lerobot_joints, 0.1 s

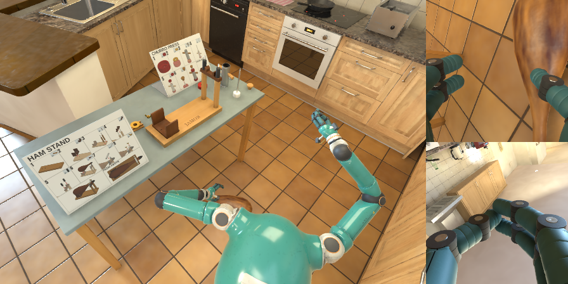R joints 144 64 -40 106 48 -58 -24, 670 -27 1037, 82 57 11, -57 76 30, 0, tips 0 -4 145, 12 4 146, -12 4 146. L joints -1 83 0 118 6 -4 78, 471 360 315, 64 -39 -66, -73 -3 -69, 70, tips 0 44 146, 12 -43 147, -12 -43 146. Torso joints 35. Base. Camera -343 161 1788, 63 21 -75, 37 -93 5
{"right_j1.pos": 143.7, "right_j2.pos": 63.9, "right_j3.pos": -39.8, "right_j4.pos": 106.2, "right_j5.pos": 48.4, "right_j6.pos": -58.0, "right_j7.pos": -23.5, "right_grip.pos": 0, "right_thumb_x.pos": 0.0, "right_thumb_y.pos": -4.2, "right_thumb_z.pos": 144.8, "right_index_x.pos": 11.5, "right_index_y.pos": 3.8, "right_index_z.pos": 146.5, "right_middle_x.pos": -11.5, "right_middle_y.pos": 4.3, "right_middle_z.pos": 146.2, "left_j1.pos": -1.5, "left_j2.pos": 82.6, "left_j3.pos": 0.3, "left_j4.pos": 118.0, "left_j5.pos": 5.7, "left_j6.pos": -4.2, "left_j7.pos": 78.3, "left_grip.pos": 55, "left_thumb_x.pos": 0.0, "left_thumb_y.pos": 44.0, "left_thumb_z.pos": 145.6, "left_index_x.pos": 11.5, "left_index_y.pos": -42.8, "left_index_z.pos": 146.7, "left_middle_x.pos": -11.5, "left_middle_y.pos": -42.9, "left_middle_z.pos": 146.5, "t1.pos": 35.1, "forward.pos": 0.0, "left.pos": 0.0, "turn_left.pos": 0.0}

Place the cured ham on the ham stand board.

{"right_j1.pos": 142.8, "right_j2.pos": 63.2, "right_j3.pos": -38.2, "right_j4.pos": 106.6, "right_j5.pos": 48.0, "right_j6.pos": -59.1, "right_j7.pos": -24.2, "right_grip.pos": 0, "right_thumb_x.pos": 0.0, "right_thumb_y.pos": -2.3, "right_thumb_z.pos": 144.6, "right_index_x.pos": 11.5, "right_index_y.pos": 2.8, "right_index_z.pos": 146.1, "right_middle_x.pos": -11.5, "right_middle_y.pos": 3.1, "right_middle_z.pos": 146.1, "left_j1.pos": -1.5, "left_j2.pos": 82.1, "left_j3.pos": 0.5, "left_j4.pos": 118.0, "left_j5.pos": 8.6, "left_j6.pos": -4.2, "left_j7.pos": 75.1, "left_grip.pos": 56, "left_thumb_x.pos": 0.0, "left_thumb_y.pos": 44.1, "left_thumb_z.pos": 145.5, "left_index_x.pos": 11.5, "left_index_y.pos": -43.1, "left_index_z.pos": 146.7, "left_middle_x.pos": -11.5, "left_middle_y.pos": -43.2, "left_middle_z.pos": 146.5, "t1.pos": 28.0, "forward.pos": 0.0, "left.pos": -0.1, "turn_left.pos": 0.0}
